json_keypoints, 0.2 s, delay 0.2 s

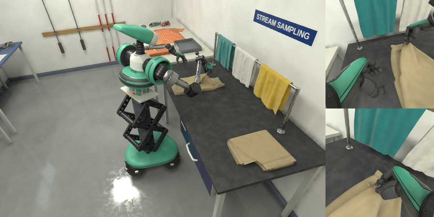R 625 -170 914, 14 27 -95, 91 -41 2, 0, tips 14 39 124, 22 52 126, 1 51 125, -13 47 122, -28 49 109. L 576 100 922, -23 -46 -86, -90 45 0, 44, tips 15 -17 124, 21 -76 126, 4 -76 125, -12 -77 122, -28 -79 109. Base. Camera -730 -1201 1830, 48 62 -62, 75 -66 -7
{"right": {"points": [607.8, -203.0, 1028.2, 615.5, -166.1, 913.8, 633.7, -174.4, 914.1], "thumb": [13.8, 38.8, 123.9], "index": [21.9, 51.8, 126.1], "middle": [1.4, 50.8, 125.0], "ring": [-12.8, 47.0, 121.5], "little": [-27.6, 49.0, 109.4]}, "left": {"points": [604.4, 155.3, 1024.9, 547.8, 114.3, 922.3, 604.9, 85.8, 922.0], "thumb": [15.3, -17.3, 124.2], "index": [20.8, -76.3, 125.6], "middle": [4.1, -76.1, 125.4], "ring": [-12.2, -76.9, 121.6], "little": [-27.9, -79.0, 109.3]}, "base": [0.0, 0.0, 0.000]}

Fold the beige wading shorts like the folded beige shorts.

{"right": {"points": [614.9, -163.9, 1028.3, 619.9, -125.8, 914.1, 638.7, -132.6, 914.4], "thumb": [20.5, 79.0, 101.0], "index": [18.1, 26.7, 113.0], "middle": [4.7, 39.6, 118.7], "ring": [-12.7, 46.6, 121.4], "little": [-27.7, 49.4, 109.4]}, "left": {"points": [582.4, 193.4, 1023.8, 529.2, 147.3, 921.6, 588.2, 123.6, 921.3], "thumb": [15.4, -17.4, 124.2], "index": [20.8, -76.3, 125.5], "middle": [4.1, -76.0, 125.4], "ring": [-12.0, -76.4, 121.4], "little": [-27.8, -79.1, 109.3]}, "base": [7.5, 9.4, -0.078]}
